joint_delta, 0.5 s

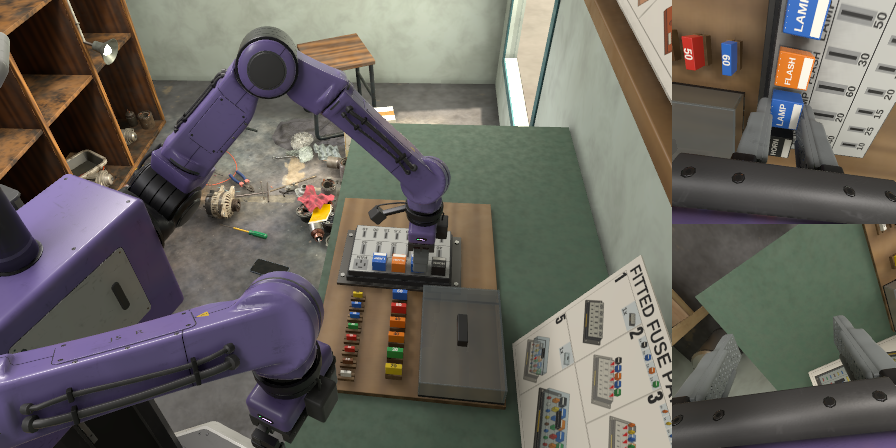R joints 140 6 55 78 115 98 -158, 487 1 294, 0 0 -100, 0 100 0, 94. L joints 149 29 -21 99 -5 -50 12, 446 489 77, -1 0 -100, -31 95 1, 27. Torso joints 748. Base. Camera 701 -223 905, -39 61 -69, 88 47 -7

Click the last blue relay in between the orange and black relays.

R495492499488499505495500 L471510508490494521494473 B500500500
